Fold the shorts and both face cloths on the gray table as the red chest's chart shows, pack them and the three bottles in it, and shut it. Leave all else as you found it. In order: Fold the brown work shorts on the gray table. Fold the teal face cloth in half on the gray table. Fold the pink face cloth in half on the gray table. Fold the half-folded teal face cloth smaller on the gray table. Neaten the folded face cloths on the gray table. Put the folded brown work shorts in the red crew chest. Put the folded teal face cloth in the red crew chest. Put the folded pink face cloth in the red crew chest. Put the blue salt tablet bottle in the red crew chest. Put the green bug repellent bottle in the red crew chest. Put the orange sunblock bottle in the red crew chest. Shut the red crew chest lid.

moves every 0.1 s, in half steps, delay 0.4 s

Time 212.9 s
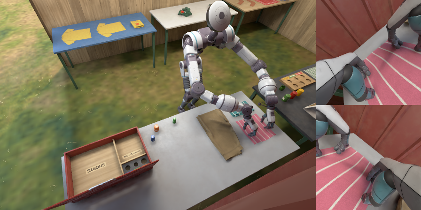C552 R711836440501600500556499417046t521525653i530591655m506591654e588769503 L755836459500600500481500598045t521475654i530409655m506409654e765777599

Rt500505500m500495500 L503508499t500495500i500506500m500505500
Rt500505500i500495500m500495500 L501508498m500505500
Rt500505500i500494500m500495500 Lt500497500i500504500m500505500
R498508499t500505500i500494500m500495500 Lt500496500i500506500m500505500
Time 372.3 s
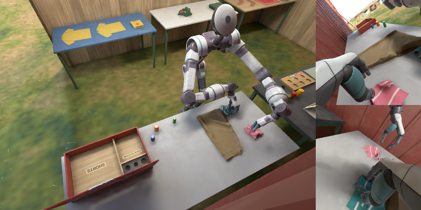C552 R690835502501600497539497408044t521526653i530591655m506590654e568783493 L715811434500600500592500540046t521475653i530409654m506410654e754765551

R500502500
R500504500
R500504500
R500504500
R500504500
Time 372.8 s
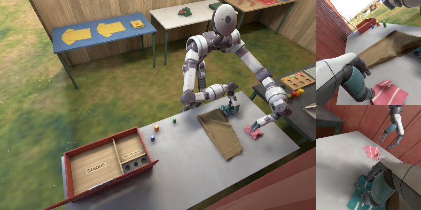C552 R690835502501600496539496408044t521526653i530591655m506590654e568783493 L715811434500600500592500540046t521475653i530409654m506410654e754765551

R500504500t500498500i500501499m500502500
R499504502t500497500i500502499
R498504503i500501500
R497504505t500494500i500504500m500504500
R496504507i500502500m500502500
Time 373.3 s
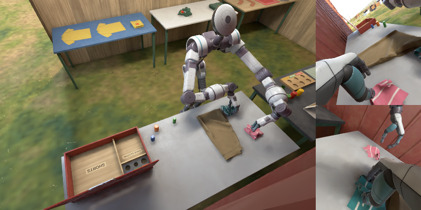C552 R690836502501600496539496408046t521525653i530591654m506591654e568784493 L715811434500600500592500540046t521475653i530409654m506410654e754765551

R496504507t500491501i500505500m500505500
R497502505t500495501i500502500m500502500
R497502505t500492500i500504500m500505500
R499504506t500495500i500502500m500503500
R499504506t500493500i500504500m500506500
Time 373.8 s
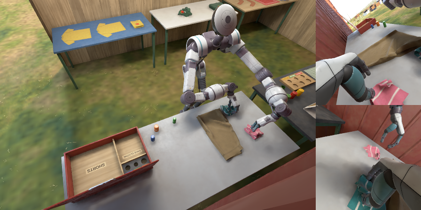C552 R689836503501600496539496408053t521521653i530594654m506594654e567784494 L715811434500600500592500540046t521475653i530409654m506410654e754765551

R499502506t501495500i500502500m500503500
R497502505t501492500i500505500m500504500
R497504505t501495500i500503500m500501500
R497504505t501492499i500506500m500504500
